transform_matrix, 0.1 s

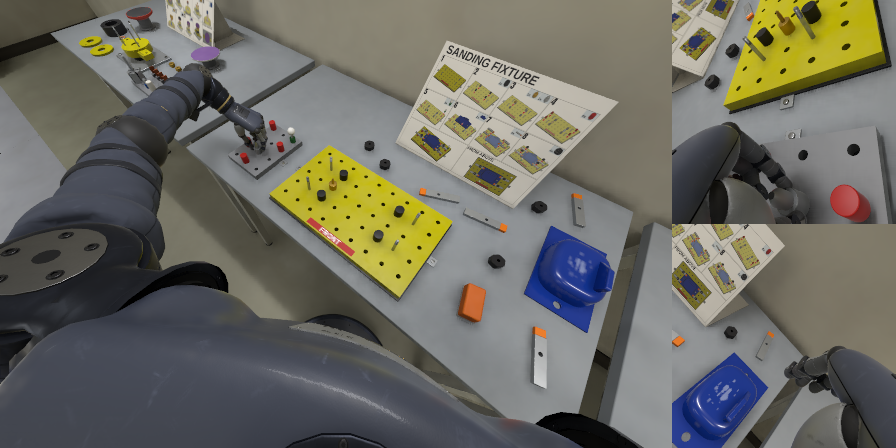R 361 -469 318, 0 0 -100, 100 -8 0, 96, tips 15 -12 123, 21 106 124, 4 106 125, -13 107 122, -28 104 102. L 565 474 40, 0 0 -100, -17 98 0, 8, tips 15 -30 124, 15 -63 125, 6 -44 72, -10 -40 63, -21 -40 57. Base. Head 21 61. Camera 111 23 580, 45 17 -88, 36 -93 0
right matrix: 0.081 0.997 0.002 0.361 0.997 -0.081 0.001 -0.469 0.001 0.002 -1.000 0.318; gripper: 0.096; thumb: 0.015 -0.012 0.123; index: 0.021 0.106 0.124; middle: 0.004 0.106 0.125; ring: -0.013 0.107 0.122; little: -0.028 0.104 0.102
left matrix: -0.985 -0.174 -0.001 0.565 -0.174 0.985 0.001 0.474 0.001 0.001 -1.000 0.040; gripper: 0.008; thumb: 0.015 -0.030 0.124; index: 0.015 -0.063 0.125; middle: 0.006 -0.044 0.072; ring: -0.010 -0.040 0.063; little: -0.021 -0.040 0.057
base: 0.000 0.000 0.000
head: 0.364 1.068

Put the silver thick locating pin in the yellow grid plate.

left matrix: -0.985 -0.174 0.000 0.564 -0.174 0.985 0.001 0.471 0.000 0.001 -1.000 0.057; gripper: 0.000; thumb: 0.016 -0.045 0.120; index: 0.018 -0.047 0.120; middle: 0.006 -0.044 0.069; ring: -0.010 -0.040 0.061; little: -0.021 -0.039 0.055
